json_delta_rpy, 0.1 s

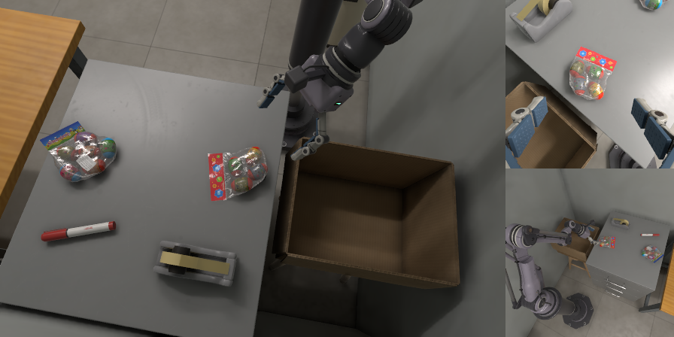R 411 313 863, 60 -6 -80, -9 -100 0, 106. Camera 598 475 1357, -21 -25 -95, -82 58 3

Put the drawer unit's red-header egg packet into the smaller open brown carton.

{"arm": {"position": {"x": 5.8, "y": -0.3, "z": -8.0}, "rotation": {"roll": -0.1, "pitch": -1.7, "yaw": 0.3}}}
